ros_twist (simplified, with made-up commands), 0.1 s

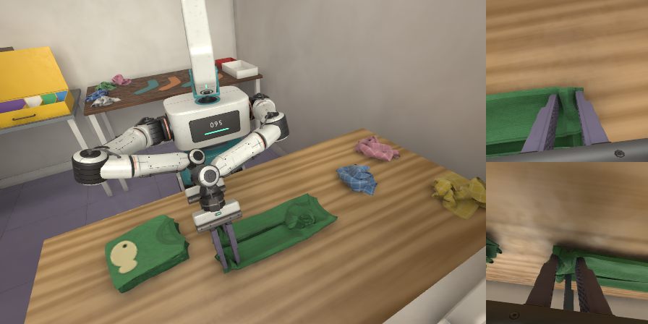R 471 -123 821, 76 1 -65, -1 100 0, 27. L 580 -128 821, 51 0 -86, 2 -100 0, 28. Base. Camera 964 -215 1450, -76 29 -59, 40 91 -6

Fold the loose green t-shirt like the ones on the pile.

right_twist: {linear: {x: 0.001, y: 0.004, z: 0.004}, angular: {x: 0.00, y: 0.00, z: 0.00}}
right_gripper: {position: 0.024}
left_twist: {linear: {x: 0.001, y: 0.006, z: 0.000}, angular: {x: -0.03, y: 0.03, z: -0.01}}
left_gripper: {position: 0.026}
cmd_vel: {linear: {x: 0.000, y: 0.000}, angular: {z: 0.00}}
